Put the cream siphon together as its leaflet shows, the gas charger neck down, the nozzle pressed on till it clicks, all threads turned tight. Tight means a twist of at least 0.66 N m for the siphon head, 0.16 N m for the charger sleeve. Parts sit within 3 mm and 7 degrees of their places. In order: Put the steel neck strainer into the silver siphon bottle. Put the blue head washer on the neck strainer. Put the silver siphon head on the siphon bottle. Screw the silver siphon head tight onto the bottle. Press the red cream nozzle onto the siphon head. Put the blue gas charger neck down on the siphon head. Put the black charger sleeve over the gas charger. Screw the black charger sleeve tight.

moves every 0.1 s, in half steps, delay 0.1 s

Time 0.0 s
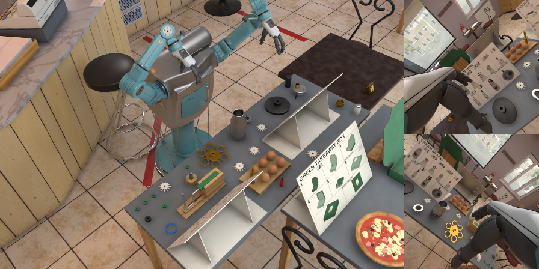C547 R463776598500600500569500427096t515488623i521606624m504606625e399772582 L560777647500600500431500572096t515512623i521394624m504394625e552779717

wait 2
L500502500
R500502500e496496498 Le503496503
Re495494497
Re493490497 L500500500e503492508
R501502498e493490497 Le502490510
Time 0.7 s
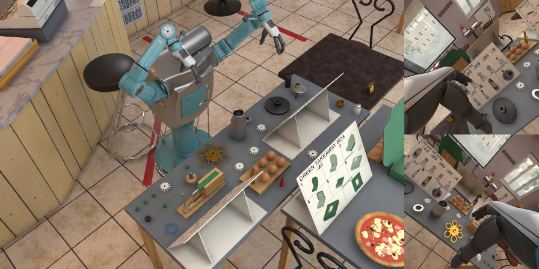C547 R463776599500600500569500427096t515488623i521606624m504606625e399771581 L560777647500600500431500572096t515512623i521394624m504394625e552778717

Re490488498 Le501488512
Re488486497 Le503488512
Re486484496 Le502486514
Re486482496 Le501482516
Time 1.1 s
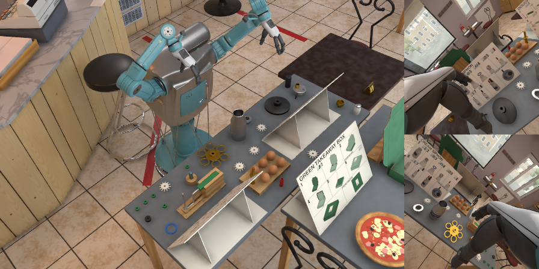C547 R463776598500600500569500427096t515488623i521606624m504606625e397769581 L560778647500600500431500572096t515512623i521394624m504394625e552776719

Re486480496 Le501482516
Re484478497 L501502498e503480517
Re484476497 Le503480517
Re484476497 Le502478519
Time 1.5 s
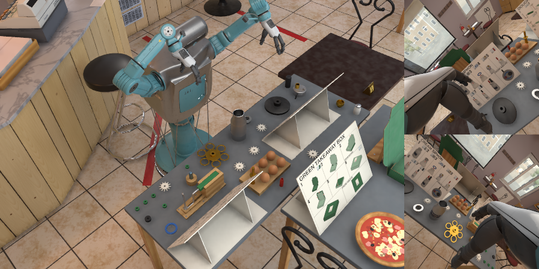C547 R463776598500600500569500427096t515488623i521606624m504606625e394764580 L560778647500600500431500572096t515512623i521394624m504394625e553772723

Re484474497 Le501476518
Re484474497 Le501474518
Re484474497 Le501474518
Re486474498 Le501474518
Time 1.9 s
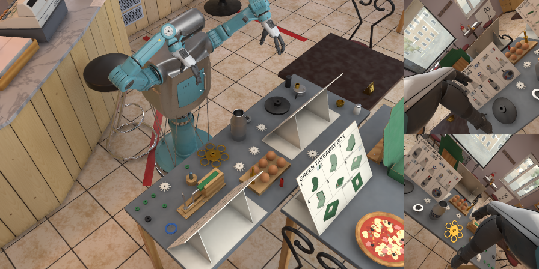C547 R463776598500600500569500427096t515488623i521606624m504606625e391759580 L560778647500600500431500572096t515512623i521394624m504394625e553767726

Re486472498 Le501474518
Re485470500 Le500474515
Re487472499 Le500474515
Re489472499 Le500474515
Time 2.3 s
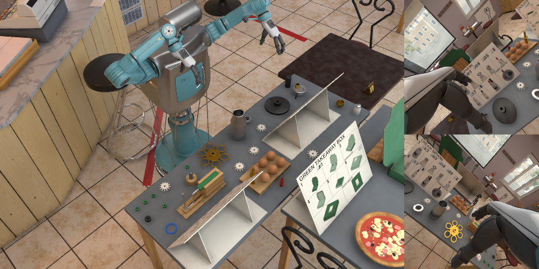C547 R463776598500600500569500427096t515488623i521606624m504606625e388753579 L560778647500600500431500572096t515512623i521394624m504394625e553762730

Re489472499 Le498472514
Re489472499 Le499474513
Re490472498 Le499474513
Re492470498 Le499472513
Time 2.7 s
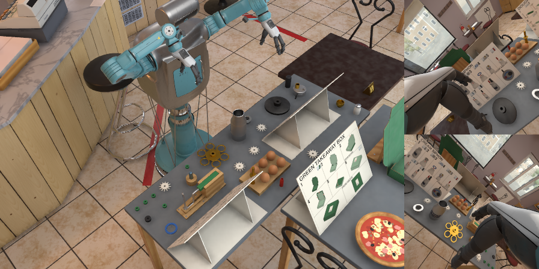C547 R463776598500600500569500427096t515488623i521606624m504606625e385747579 L560778647500600500431500572096t515512623i521394624m504394625e553756732

Re492470498 Le499470513
Re492470498 L499500502e499470513
Re492470498 Le497470512
Re494470499 Le498470510
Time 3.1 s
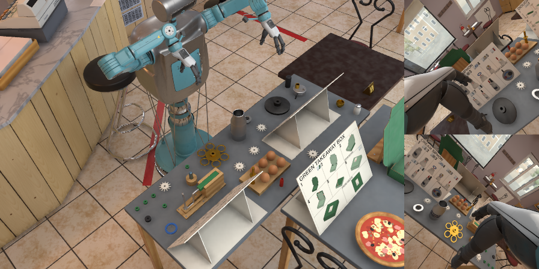C547 R463776598500600500569500427096t515488623i521606624m504606625e384741579 L560778647500600500431500572096t515512623i521394624m504394625e552750735

R500498500e496470500 Le498472508
Re496472498 Le498472508
Re496476498 L500500500e499474506
Re498478499 Le500478504
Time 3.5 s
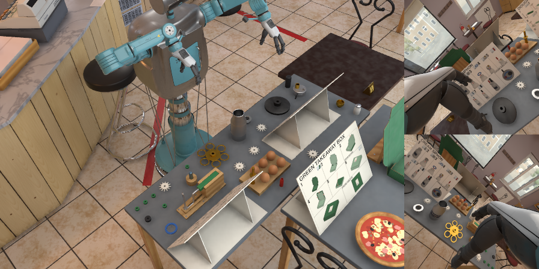C547 R463776598500600500569500427096t515488623i521606624m504606625e383735579 L560778647500600500431500572096t515512623i521394624m504394625e552744736

Re498482499 Le500482504
Re498484499 L500498500e498484504
R499498502e498486499 Le499486502
Re500488500 Le499488502
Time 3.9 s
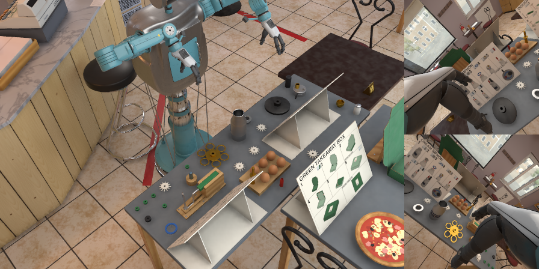C547 R463776598500600500569500427096t515488623i521606624m504606625e382731578 L560778647500600500431500572096t515512623i521394624m504394625e552740737

Re501490498 Le499490502
hold
L500498500
hold
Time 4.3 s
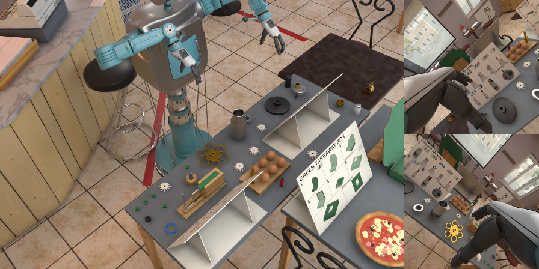C547 R463776599500600500569500427096t515488623i521606624m504606625e383729578 L560778647500600500431500572096t515512623i521394624m504394625e552738737

hold
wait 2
Li499500500m500504500
Li498500500m500524497
Li496500500m501551480
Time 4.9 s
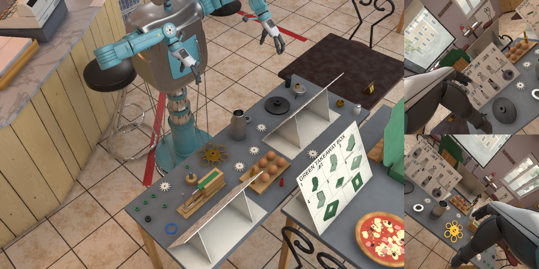C547 R463776599500600500569500427096t515488623i521606624m504606625e383729578 L560778647500600500431500572096t515512623i521394624m504394625e552738737

Li495500500m502555456
Lm501535456
Lm501513473
hold
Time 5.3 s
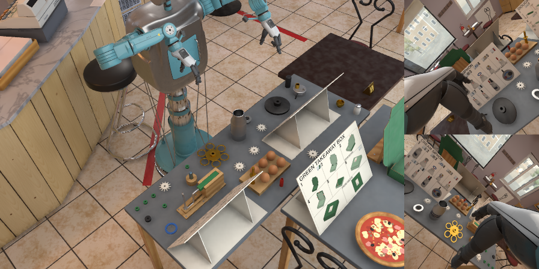C547 R463776599500600500569500427096t515488623i521606624m504606625e383729578 L560778647500600500431500572073t515512623i516395624m505454587e552738737

Lm501501495
R499500497 L500502500t500499501i500503501
R492504483 L494516493t500493501i500508501
R482510463 L485536484t500488502i500513501m500500499
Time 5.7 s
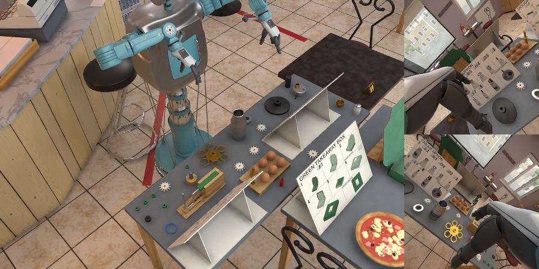C547 R463776598500600500569500427096t515488623i521606624m504606625e382729578 L560778647500600500431500572071t515512623i515397625m506456575e552738737

R469516437 L473562472t500487501
R459522417e425550501 L466582464t500490500i500505498e509514462
R452526403e420556507 L461594460t500495499i500506490
R450528398500498500500e419558513 L458600458t500498497i500510483
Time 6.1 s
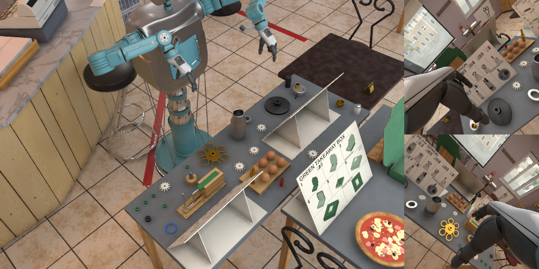C547 R457779587500600500569500427096t515488623i521606624m504606625e372737577 L555789642500600500431500572049t515498626i516410626m506456575e553740732

R448530397 L458604458t500495493i500510484
R449528395 L458604457t501489485i501508490
R453526401 L458604457t500489484i500503497
R456524409 L458604457t500490488i500503499e492550426
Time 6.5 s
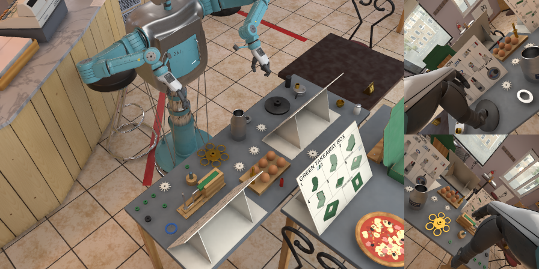C547 R447785565500600501569501428096t515488623i521606624m504606625e357749581 L547810633500600500431500572036t516490618i516423608m506456575e554747719

R465518429e474518512 L458604457t499499501i501505499m500500499e486550425
R473514448 L458602457t499503502i500501500e481556427
R487506472 L458602457t500498498i500499500e476564432
R493504490 L459604459t501492495i501503499m500500499e472570436
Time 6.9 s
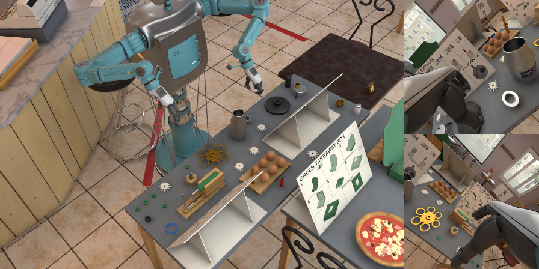C547 R439789550500600501569501428096t515488623i521606624m504606625e352753583 L538832624500600501431499572028t516484611i517428607m506456574e552758704

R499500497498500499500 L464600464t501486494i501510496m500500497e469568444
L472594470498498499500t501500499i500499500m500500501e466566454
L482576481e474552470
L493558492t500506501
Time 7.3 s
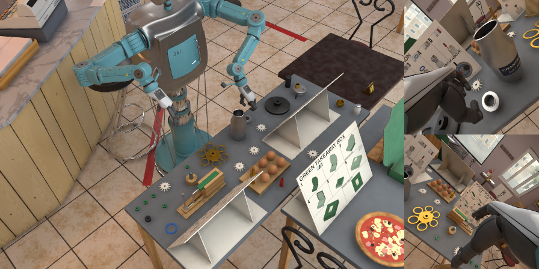C547 R438790548500600500570500428096t515488623i521606624m504606625e351754583 L530853616500600501431499572015t516475605i518432605m506456572e545772692

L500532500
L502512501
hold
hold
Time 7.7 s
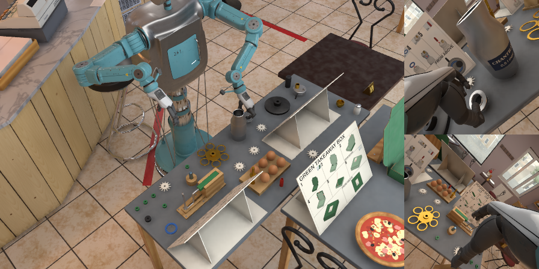C547 R438790549500600500570500428096t515488623i521606624m504606625e351754583 L529861615500600500430500572025t516480606i517426607m506456574e543777690

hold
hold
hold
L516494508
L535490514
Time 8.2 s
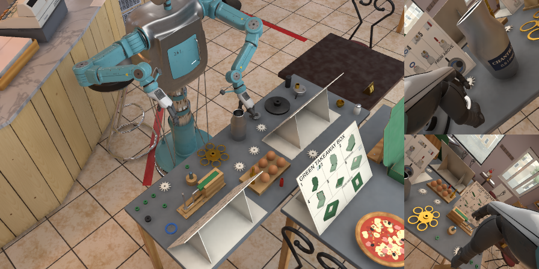C547 R438790549500600500569500428096t515488623i521606624m504606625e351754583 L529861615500600500430500572025t517481606i517426607m506456574e543777690

L552488522
L557490524500502500500e522480534
L543502517
R500500500 L524514511
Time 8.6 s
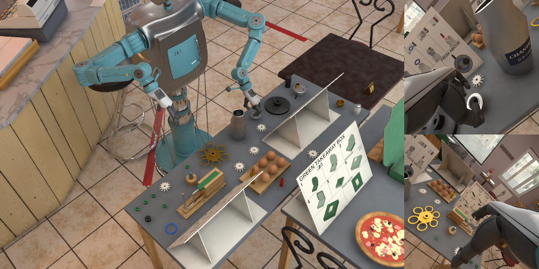C547 R438790549500600500570500428096t515488623i521606624m504606625e351753583 L538859619500600500431500572025t516481606i517426607m506456574e547775696

L508516506
hold
hold
hold
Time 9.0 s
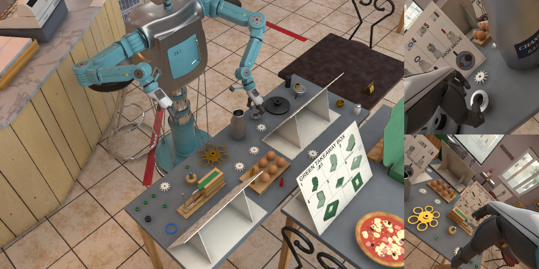C547 R438790549500600500569500428096t515488623i521606624m504606625e351753583 L542861621500600500431500572025t516481606i517426607m506456574e548775698

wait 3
L500502500
L502504501
L504508502
L504510502502498501500
L504510502
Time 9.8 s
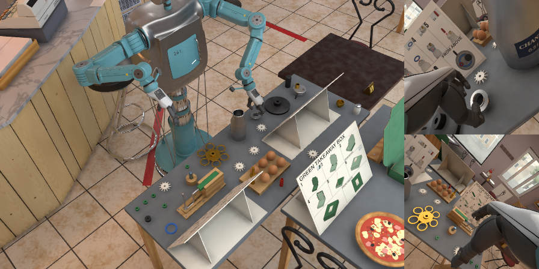C547 R438790549500600500569500428096t515488623i521606624m504606625e351753583 L542861621500600500431500572025t516481606i517426607m506456574e547776698

L502510501
L502512501
L500512500
L500510500
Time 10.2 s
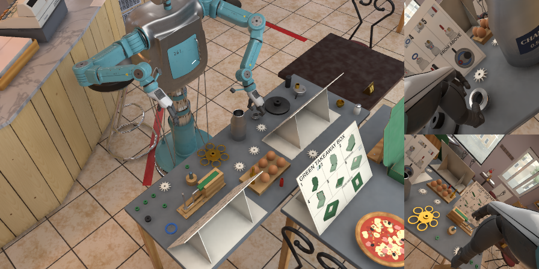C547 R438790549500600500569500428096t515488623i521606624m504606625e351753583 L543864621500600501430499572025t516481606i517426607m506456574e547777698

L500510500
L500510500
L500512500
L500510500
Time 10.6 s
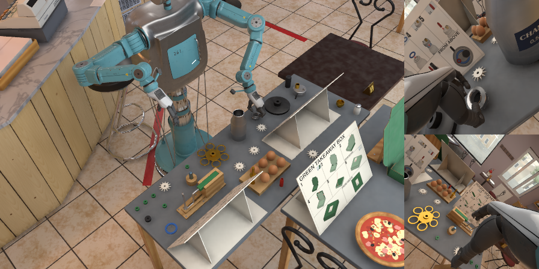C547 R438790549500600500569500428096t515488623i521606624m504606625e351753583 L543866621500600501430499572025t516481606i517426607m506456574e546779697

L500508500
L500506500
L500506500
hold
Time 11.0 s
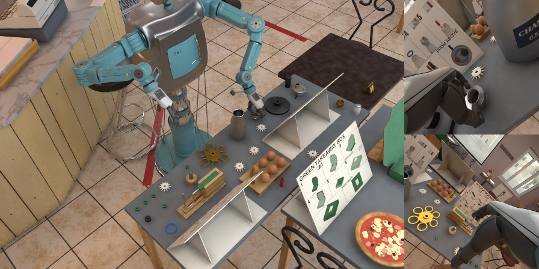C547 R438790549500600500569500428096t515488623i521606624m504606625e351753583 L542868621500600501430499572025t516481606i517426607m506456574e546780697

L500504500
hold
L500500500i499500501
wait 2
Li500499501
hold
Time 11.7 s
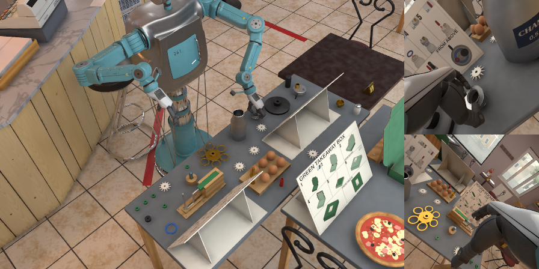C547 R438790549500600500569500428096t515488623i521606624m504606625e351753583 L542868621500600500430500572024t516481606i516426607m506456574e546780697

hold
hold
Lt500498500i500502501
Lt500496500i500505500
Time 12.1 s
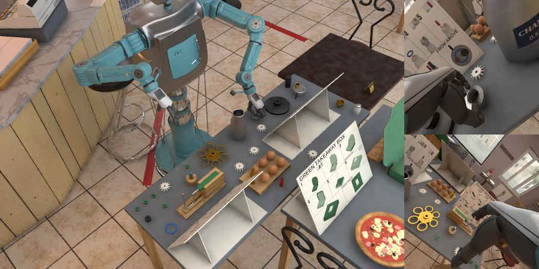C547 R438790549500600500569500428096t515488623i521606624m504606625e351753583 L543868621500600500430500572025t516481606i517426607m506456574e546780697

hold
Li500505500
Lt500501500i501505500
Li500500501
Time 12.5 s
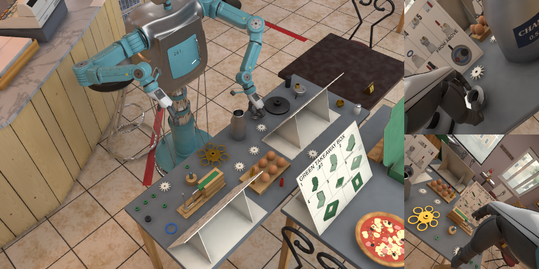C547 R438790549500600500569500428096t515488623i521606624m504606625e351753583 L543868621500600500430499572019t516478606i517431607m506456574e546780697

Lt500498499i500501499m500500499
Lt500496499i500501499m500500497
Li500502499
Li500504499m500500497
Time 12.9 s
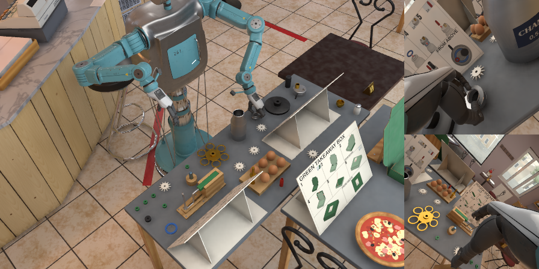C547 R438790549500600500569500428096t515488623i521606624m504606625e351753583 L542868621500600501430499572019t516477606i517431607m506456573e546780697

Lm500500497
Lm500500497
hold
Lm500500497
hold
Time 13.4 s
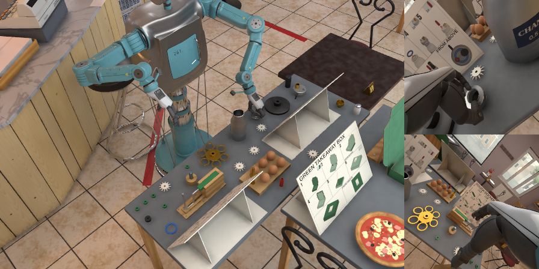C547 R438790549500600500569500428096t515488623i521606624m504606625e351753583 L542868621500600501430499572019t516477606i517431607m506456569e546780697

hold
L500480500m500499497
L500456500
L501426498
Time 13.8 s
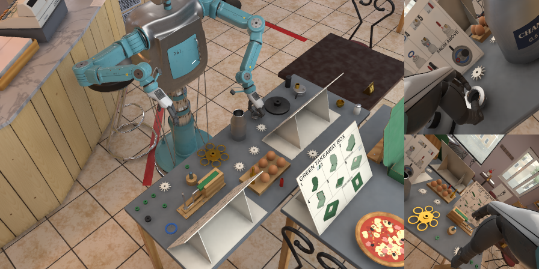C547 R438790549500600500569500428096t515488623i521606624m504606625e351753583 L542865621500600501430499572019t517477606i517431608m506456565e546779698

L500406500e517444515
L499392497e516428512
L494390493
L481394478
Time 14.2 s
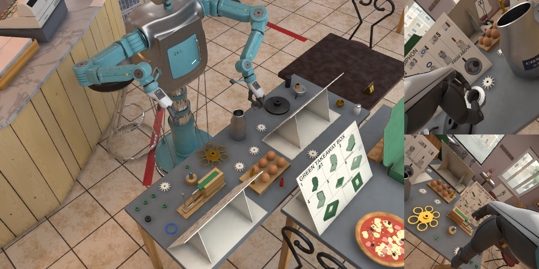C547 R438790549500600500569500428096t515488623i521606624m504606625e351753583 L542846621500600500430500572019t517477606i517431608m506455564e550768701

L467402461
L452420442e474456446
L443438428e463466432
L437454418e451480420
